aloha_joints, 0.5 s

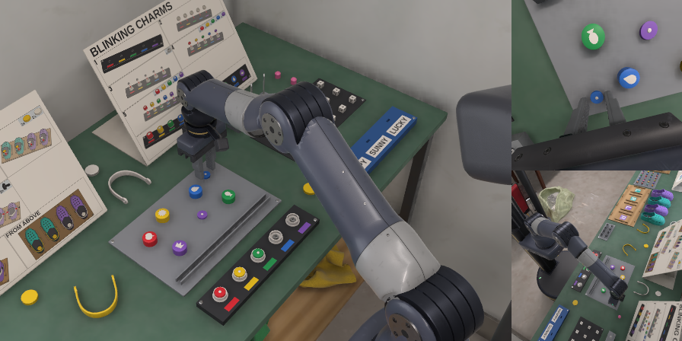R joints 15 71 39 0 71 -15, 675 -168 829, -2 0 -100, 0 100 0, 28. Torso joints 490. Base. Camera -52 570 1874, 43 -55 -71, -79 -62 0
[0.266, 1.231, 0.680, -0.002, 1.246, -0.261, 0.26, 0.490, 0.000, 0.000, 0.000]

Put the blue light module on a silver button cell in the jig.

[0.269, 1.240, 0.692, 0.005, 1.220, -0.267, 0.15, 0.490, 0.000, 0.000, 0.000]
